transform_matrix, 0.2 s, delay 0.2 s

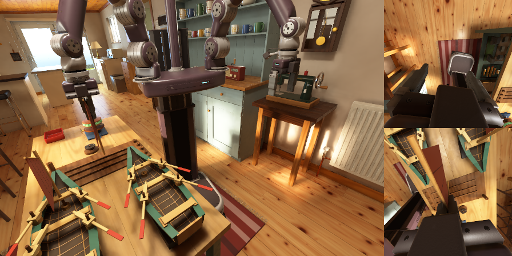R 227 -434 299, -1 -1 -100, 9 -100 1, 7. L 404 287 310, 0 0 -100, 0 -100 0, 94. Base. Camera 899 -326 519, -82 34 -46, 41 91 -6
right matrix: 0.996 0.087 -0.015 0.227 0.087 -0.996 -0.011 -0.434 -0.016 0.009 -1.000 0.299; gripper: 0.007
left matrix: 1.000 0.000 -0.001 0.404 0.000 -1.000 0.001 0.287 -0.001 -0.001 -1.000 0.310; gripper: 0.094
base: 0.000 0.000 0.000

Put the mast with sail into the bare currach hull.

right matrix: 0.982 0.189 -0.002 0.288 0.189 -0.982 0.001 -0.347 -0.002 -0.002 -1.000 0.299; gripper: 0.005
left matrix: 1.000 0.000 -0.001 0.404 0.000 -1.000 0.000 0.288 -0.001 0.000 -1.000 0.309
